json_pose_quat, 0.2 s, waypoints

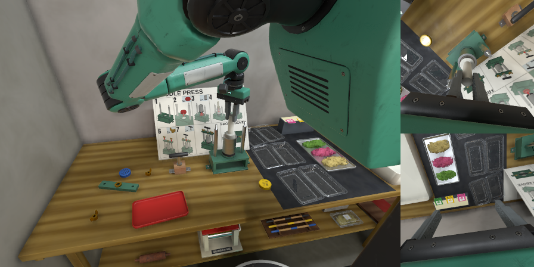R 583 -258 1126, 0 0 -100, 0 100 0, 110. L 471 95 1000, 1 -1 -100, 77 64 0, 20. Base. Camera -182 326 1346, 84 -14 -52, -17 -99 -2
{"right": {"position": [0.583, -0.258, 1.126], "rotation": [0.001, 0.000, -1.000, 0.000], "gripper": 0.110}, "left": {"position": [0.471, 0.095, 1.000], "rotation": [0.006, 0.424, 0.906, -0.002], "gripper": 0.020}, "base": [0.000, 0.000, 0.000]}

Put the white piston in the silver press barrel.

{"left": {"position": [0.471, 0.096, 0.980], "gripper": 0.000}}
